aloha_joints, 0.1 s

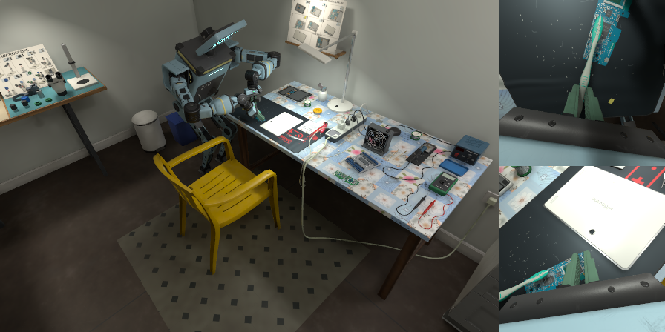R joints 110 30 -85 103 56 -54 -146, 593 -9 21, 45 48 -75, 71 -70 -1, 10. L joints 121 28 -88 114 87 -92 -121, 441 81 36, -1 1 -100, -46 -89 -1, 12. Torso joints 274. Base. Camera 1619 -1244 1035, -52 54 -66, 76 65 -6
[2.109, 0.493, -1.534, 1.998, 1.515, -1.611, -2.111, 0.11, 1.919, 0.524, -1.479, 1.801, 0.975, -0.950, -2.551, 0.09, 0.274, 0.000, 0.000, 0.000]

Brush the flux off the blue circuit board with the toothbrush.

[2.101, 0.523, -1.533, 2.060, 1.506, -1.611, -2.079, 0.00, 1.916, 0.520, -1.483, 1.796, 0.974, -0.951, -2.551, 0.09, 0.274, 0.000, 0.000, 0.000]
